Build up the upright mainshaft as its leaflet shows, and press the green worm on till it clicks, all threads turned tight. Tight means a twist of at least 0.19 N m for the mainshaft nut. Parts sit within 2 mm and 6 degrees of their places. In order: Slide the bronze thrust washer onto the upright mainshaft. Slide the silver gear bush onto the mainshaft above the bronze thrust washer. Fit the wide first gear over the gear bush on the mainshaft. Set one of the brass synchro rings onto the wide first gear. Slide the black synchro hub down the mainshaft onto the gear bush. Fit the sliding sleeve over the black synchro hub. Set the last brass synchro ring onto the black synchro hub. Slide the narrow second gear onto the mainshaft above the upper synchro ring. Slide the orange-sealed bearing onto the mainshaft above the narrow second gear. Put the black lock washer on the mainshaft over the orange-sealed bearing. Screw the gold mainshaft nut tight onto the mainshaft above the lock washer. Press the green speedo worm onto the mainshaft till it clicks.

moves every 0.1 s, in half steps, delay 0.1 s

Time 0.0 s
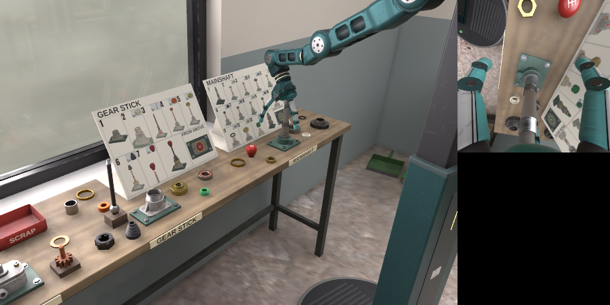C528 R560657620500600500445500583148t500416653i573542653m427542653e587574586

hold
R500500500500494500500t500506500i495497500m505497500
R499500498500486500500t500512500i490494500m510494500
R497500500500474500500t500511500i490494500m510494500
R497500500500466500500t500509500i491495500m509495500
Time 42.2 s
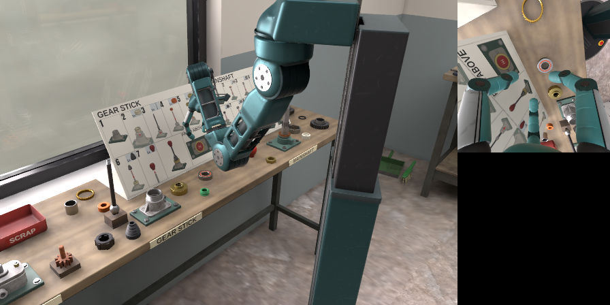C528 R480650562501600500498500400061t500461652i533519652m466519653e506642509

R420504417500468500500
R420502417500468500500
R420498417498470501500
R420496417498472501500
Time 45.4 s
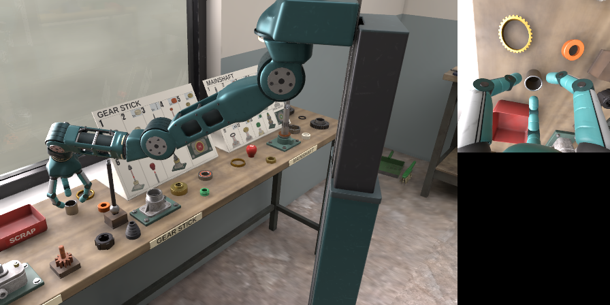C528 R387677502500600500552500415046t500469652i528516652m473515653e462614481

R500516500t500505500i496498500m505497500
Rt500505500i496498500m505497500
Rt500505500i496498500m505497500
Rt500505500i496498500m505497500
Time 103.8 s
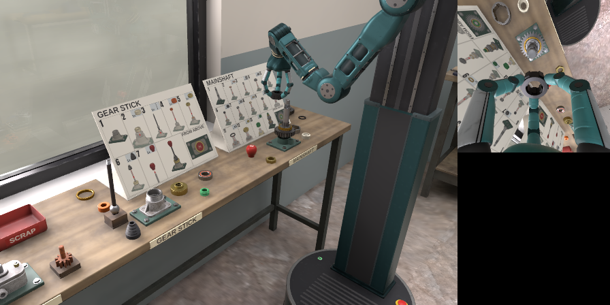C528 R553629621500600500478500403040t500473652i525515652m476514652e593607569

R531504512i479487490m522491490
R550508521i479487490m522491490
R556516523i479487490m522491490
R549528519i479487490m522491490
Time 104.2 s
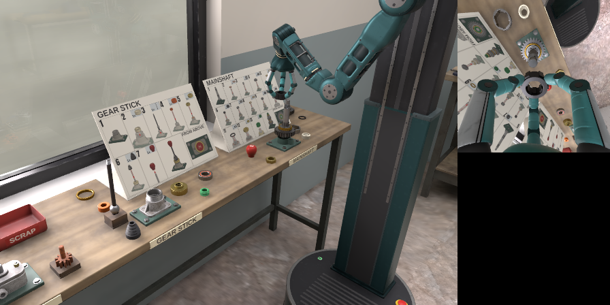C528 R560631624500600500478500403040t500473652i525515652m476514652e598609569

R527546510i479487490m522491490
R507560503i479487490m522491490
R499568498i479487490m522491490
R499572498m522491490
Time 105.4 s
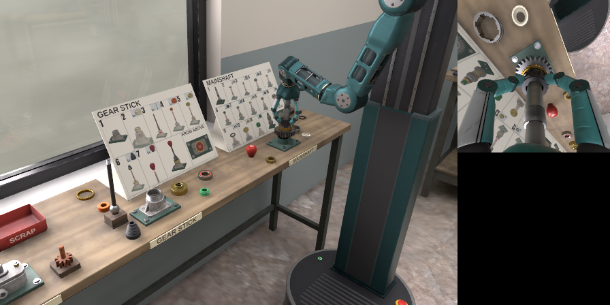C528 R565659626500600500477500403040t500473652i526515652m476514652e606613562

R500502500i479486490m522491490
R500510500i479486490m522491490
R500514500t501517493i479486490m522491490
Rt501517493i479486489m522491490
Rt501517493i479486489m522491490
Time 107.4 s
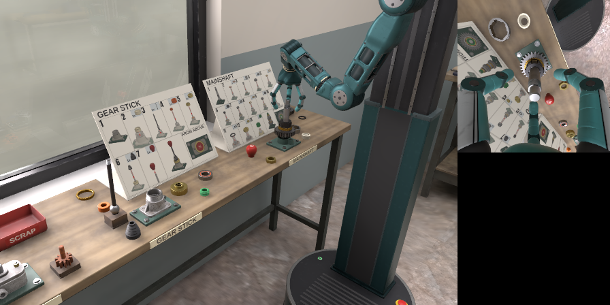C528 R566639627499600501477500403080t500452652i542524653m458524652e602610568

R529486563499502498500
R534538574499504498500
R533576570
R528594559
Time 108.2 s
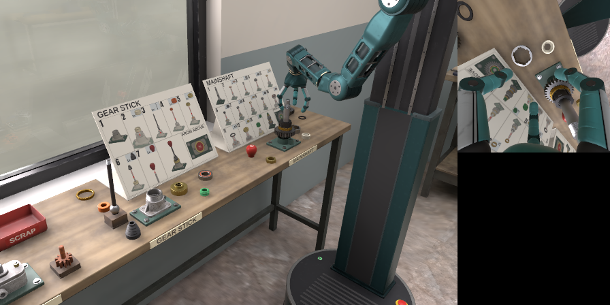C528 R577659651501600499475499403081t500451652i542524653m458524652e605607578

R518576539503502500500
R512552526
R507526513
R501508502
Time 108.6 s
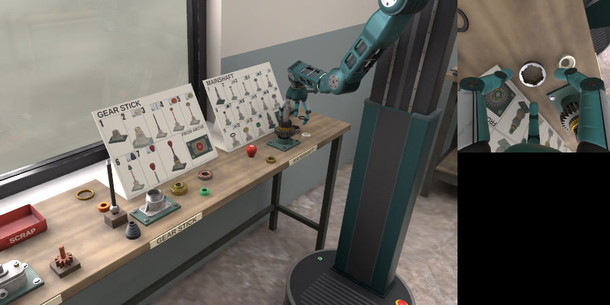C528 R581673659501600499474499403081t500451652i542524653m458524652e605604583

R499500498501500502500
hold
hold
R499520498500492500500t500502500i499499499m501499500
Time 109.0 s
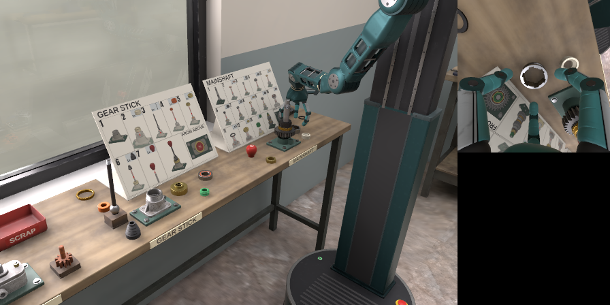C528 R581673658500600500474500403081t500451652i542524653m458524652e605604583

R498538497500486500500t500505500i496497499m504498500
R498544497500488500500i496497500
R499538498t500505500i496498500m504498500
R500524500t500505500i496498500m504498500
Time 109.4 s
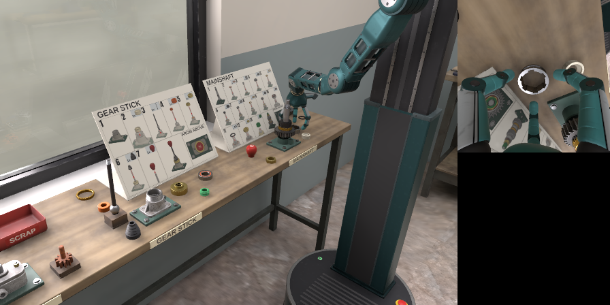C528 R580680658500600500481500402073t500455652i539522652m461523652e604603584

Rt500505500i496498500m504498500
Rt500505500i496498500m504498500
Rt500505500i496498500m504498500
Rt500504500i496498500m504498500
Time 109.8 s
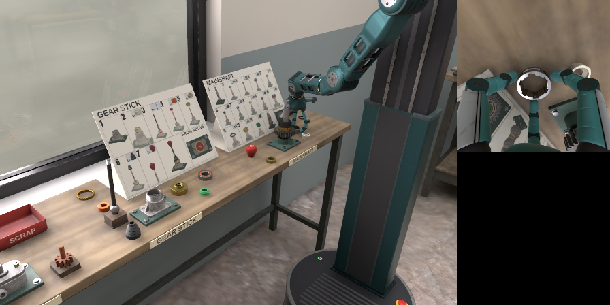C528 R580682658500600500481500402063t500461652i535520652m465520652e604603585

Rt500501500i496498500m504498500
Rt500499500i496498500m504498500
Ri501500500m504498500
Ri499500500m501500500
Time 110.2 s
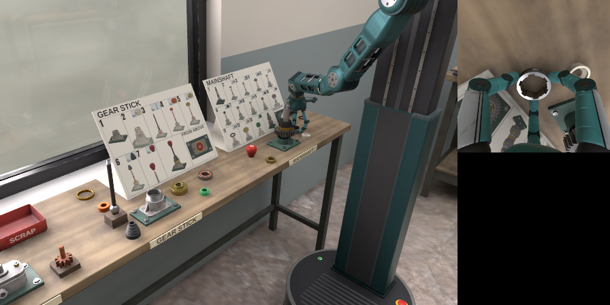C528 R580682658500600500481500402057t500463652i532519652m470518652e604603585

Rt500507499i492495498m508496498
Rt500514496i483490494m515491494
Rt500518494i478487491m521488491
Ri479488492
Rt500516495
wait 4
R501498502
hold
hold
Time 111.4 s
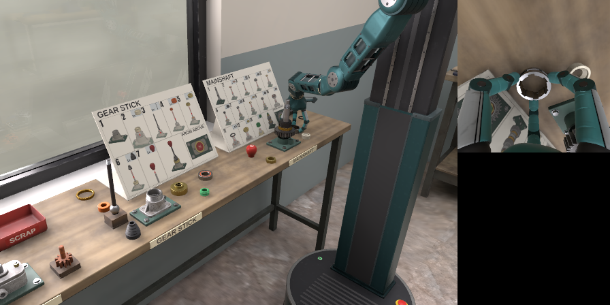C528 R580682658500600500481500402053t500465652i531518652m471517652e604603585

R500498500
hold
R499494498
R499472496500498500500
R497446490500496500500
R491418477500494500500
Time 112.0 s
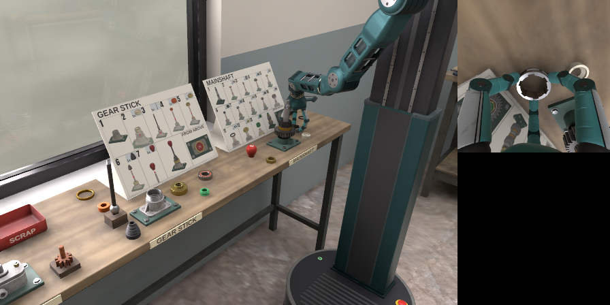C528 R580679658500600500482500402053t500465652i531518652m471517652e605605582

R484402465500490500500
R481394460500488500500
R482394459499488498500
R483394460497488500500
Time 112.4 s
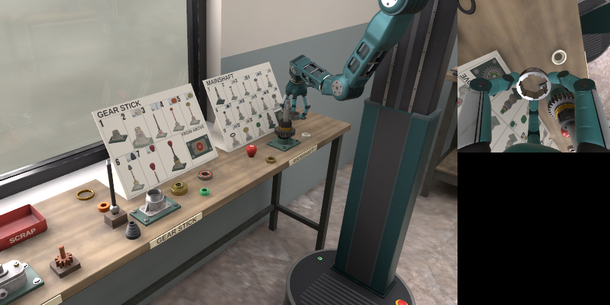C528 R577658651500600501489501401053t500465652i531518652m471517652e607609575

R482394461497490500500
R482392461497490500500
R480398455500488500500
R472422441500482500500
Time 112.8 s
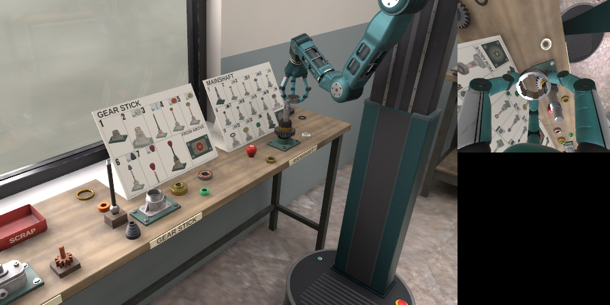C528 R573636643500600500497500400053t500465652i531518652m471517652e604608575

R467452427497476500500
R469486431497476500500
R477510445499482498500
R486514471
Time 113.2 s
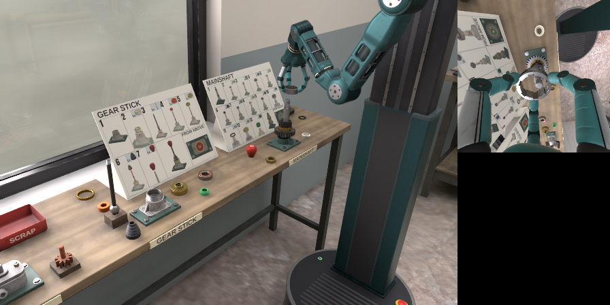C528 R567628629500600501512501401053t500465652i531518652m471517652e603610569

Ri479489492m520490492
R500500500498500501500i479489492m520490492
Ri479489492m520490492
Ri479489492m520490492
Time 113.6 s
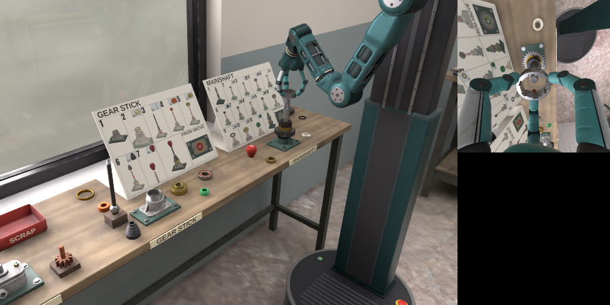C528 R566630626500600500514500401053t500465652i531518652m471517652e603610568

Ri479489492m520490492
Ri479489492m520490492
Ri479489492m520490492
Ri479490492m520490492
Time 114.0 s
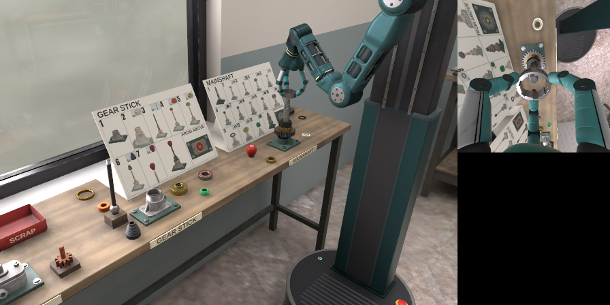C528 R566630626500600500514500401053t500465652i531518652m471517652e603610568

Ri479490492m520490492
R500502500i479490492m520490492
R496516495i478490492m520490492
R494534492500498500500i478490492m520490492
R495550494i478490492m520490492
R499558498i478490492m520490492
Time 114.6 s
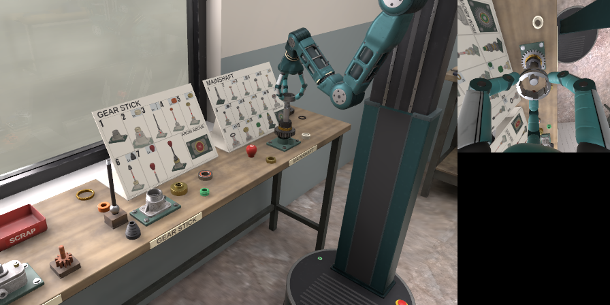C528 R565636626500600500515500401053t500465652i531518652m471517652e605612565

R502564499i478490492m520490492
R500566500i478490492m520490492
R500568500i478490492m520490492
R500562500i478490492m520490492
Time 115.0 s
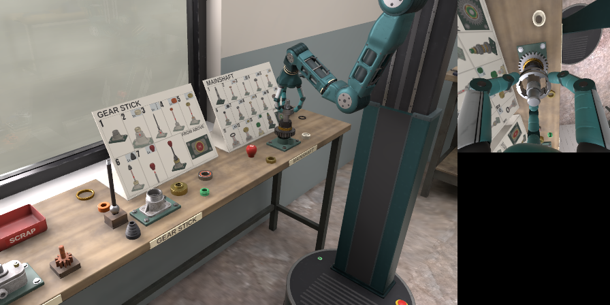C528 R565650626500600500515500401053t500465652i531518652m471517652e609613561

R502550499i478490492m520490492
R500534500i478490492m520490493
R500516500i478490492m520490493
R502504499i478490492m520490492
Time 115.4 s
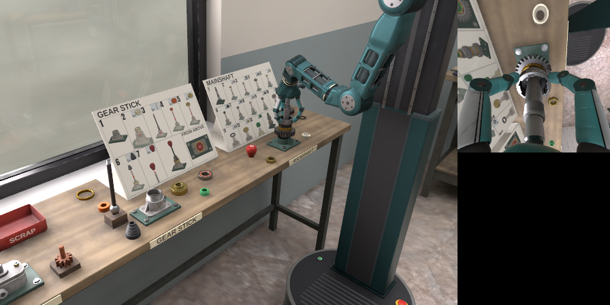C528 R565658626500600500515500401053t500465652i531518652m471517652e610614560

Ri478490492m520490492
Ri478490492m520490492
R500500500i478490492m520490492
R500510500i478490492m520490492
R500520500i478490492m520490492
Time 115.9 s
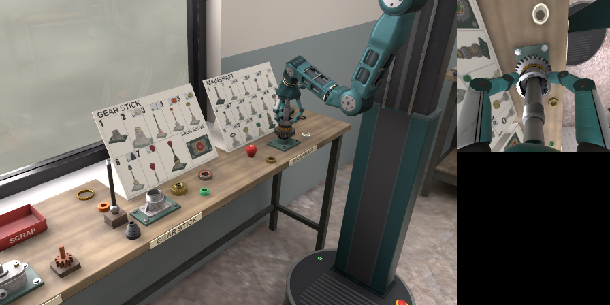C528 R565658626500600500515500401053t500465652i531518652m471517652e610614559

R500516500i478490492m520490492
Ri478490492m520490492
Ri478490492m520490492
Ri478490492m520490492
Rt500512497i483493495m515493495
Rt500504499i494497499m505497499
R500498500t500499500i501500500m499500500
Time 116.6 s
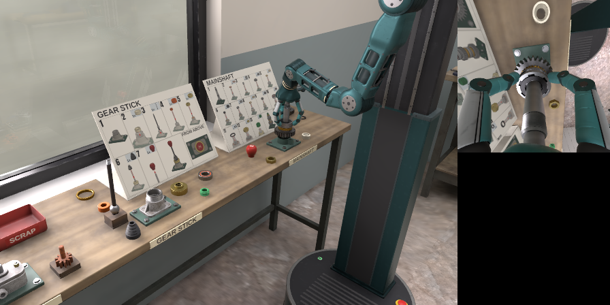C528 R565661626500600500515500401054t500464652i531518652m470517652e611614559

R500496500t500499500
Rt500498500i501501500m499501500
R500492500t500498500i502501500m498501500
R500484500t500494500i505503500m494503500
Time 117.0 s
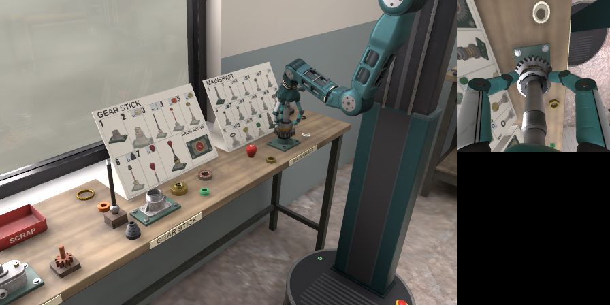C528 R565660626500600500515500401059t500462652i533519652m468518652e610614559

R500464500t500491500i508505500m490506500
R500442500m492505500
R500416500
R499400498
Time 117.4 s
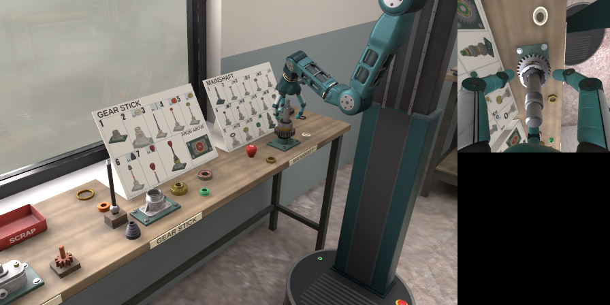C528 R565649626500600500515500401077t500453652i540523652m460523652e609613561

R490398490499494498500
R478410474499488498500
R458440446499478498500
R439468423499468498500
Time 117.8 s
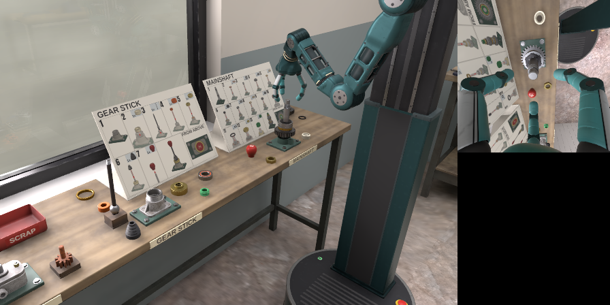C528 R560631620500600501523501403078t500453652i541524652m459524652e603611565

R430482410499462498500
R430484410498460501500
R430484410498462501500
R431484412498462501500
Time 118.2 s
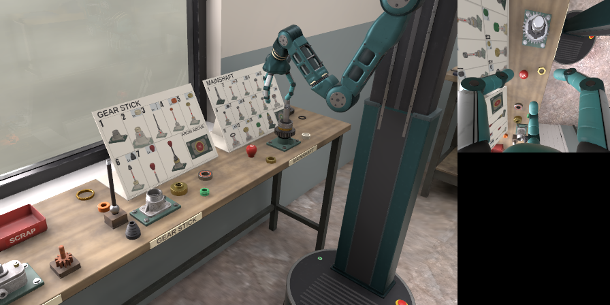C528 R546627602500600501549500413078t500453652i541524652m459524652e598611559

R431484412498462501500
R430484410498462501500
R430484410498462501500
R430484410498464501500
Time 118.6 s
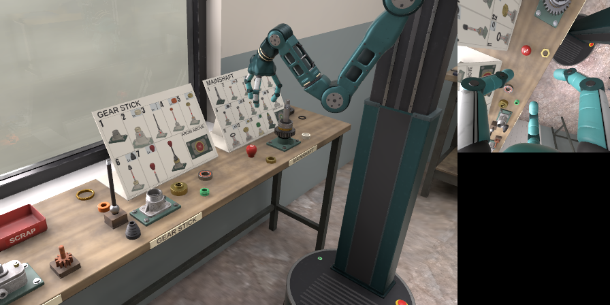C528 R531624583500600501571500430078t500453652i541524652m459524652e591609554

R431484412498466501500
R430484410500466500500
R430484410500468500500
R430484410498468501500
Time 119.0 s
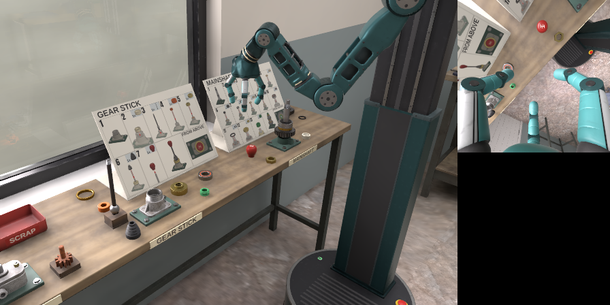C528 R516620564501600501586500449078t500453652i541524652m459524652e581605549

R431484412498470501500
R431484412498472501500
R431482412498472501500
R430482410498474501500
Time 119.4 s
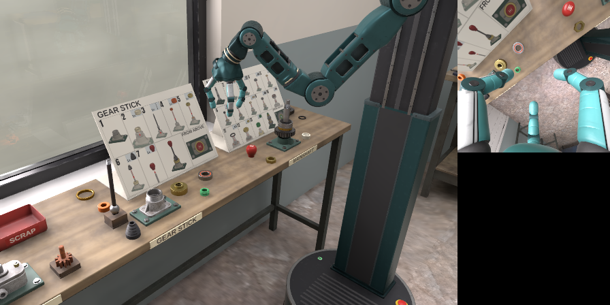C528 R501617546501600500595499469078t500453652i541524652m459524652e571598542

R430484410498474501500
R430484410498476501500
R431484412500478503500
R431482412500478503500
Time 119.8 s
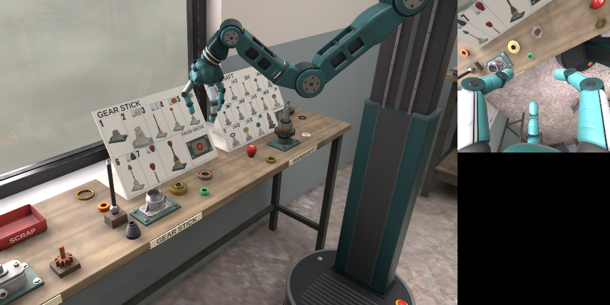C528 R486614527501600500599499486078t500453652i541524652m459524652e560587533

R431482412500478503500
R432484416498480501500
R442488431498486501500
R458490449500490503500
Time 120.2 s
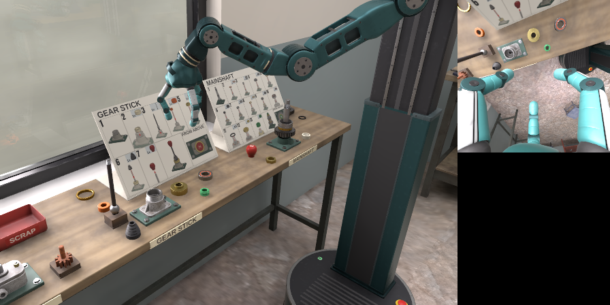C528 R472611510501600500600499500078t500453652i541524652m459524652e551571525

R478494474500494503500
hold
hold
R500500503
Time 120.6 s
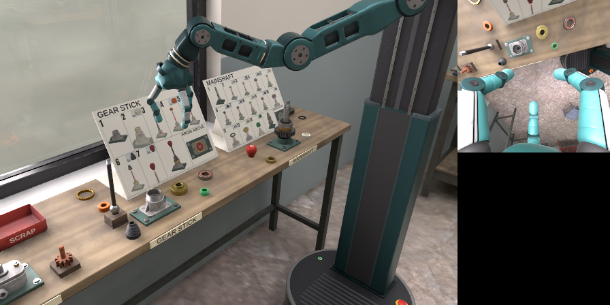C528 R469610507500600500600500503078t500453652i541524652m459524652e549567523

hold
hold
B505500500
B513500500
B522500500
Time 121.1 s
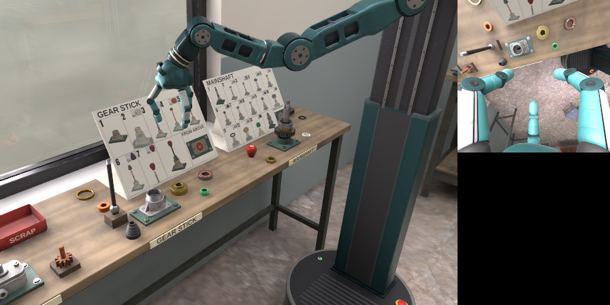C528 R469610506500600500600500503078t500453652i541524652m459524652e548567522

B531500500
B540500500
B547500501
B554500501
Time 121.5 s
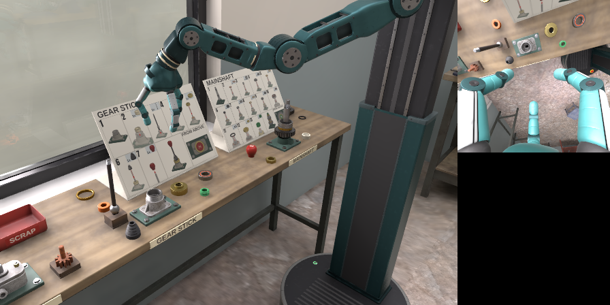C528 R459610496500600500600500502078t500453652i541524652m459524652e537567510

B560500501
B565500500
B569500500
B572500500
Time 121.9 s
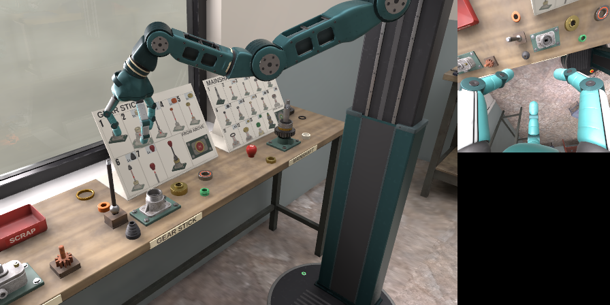C528 R442610477500600500600500503078t500453652i541524652m459524652e519567491

B573500500
B572500500
B571500500
B569500501
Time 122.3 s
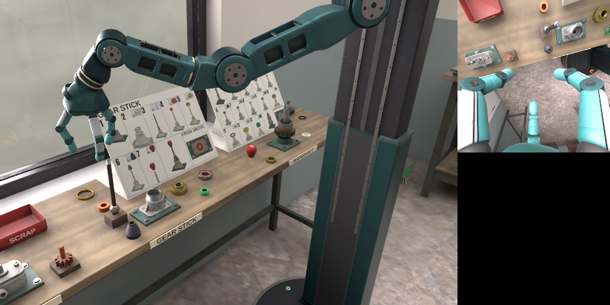C528 R420610455500600500600500503078t500453652i541524652m459524652e498567469

B565500501
B561500501
B555500500
B548500500
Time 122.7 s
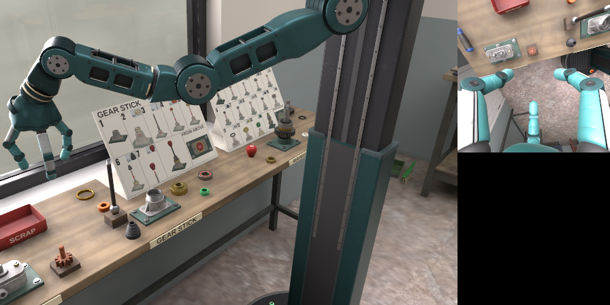C528 R402610435500600500600500503078t500453652i541524652m459524652e480567450

B540500500
B532500500
B523500500
B514500500
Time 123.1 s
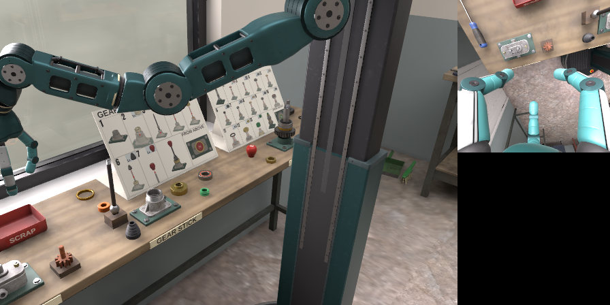C528 R391610423500600500600500503078t500453652i541524652m459524652e471567440

B505500498
B501500491
B499500478
B500500463
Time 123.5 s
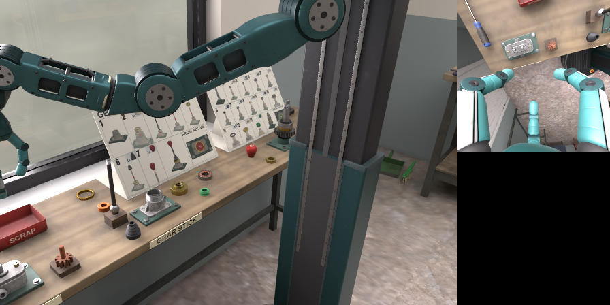C528 R389610424500600500600500501078t500453652i541524652m459524652e469567441

R497502502 B500500450
R497502502 B500500440
R498500504 B500500432
B500500426
